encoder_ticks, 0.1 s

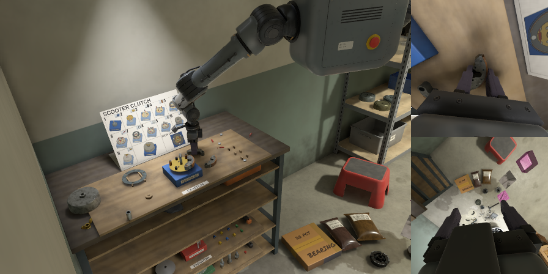R joints -46 124 18 98 -55 18 123, 453 -486 361, 0 0 -100, 0 -100 0, 94. L joints 18 52 -42 65 -56 -25 -27, 376 482 30, 0 0 -100, 97 -26 0, 32. Torso joints 650. Base. Camera -985 657 899, 85 -15 -50, -21 -98 -7
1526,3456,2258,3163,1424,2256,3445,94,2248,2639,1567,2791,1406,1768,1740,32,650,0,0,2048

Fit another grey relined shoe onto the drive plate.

1525,3457,2259,3163,1425,2256,3446,94,2245,2653,1574,2816,1392,1765,1757,0,650,0,0,2048
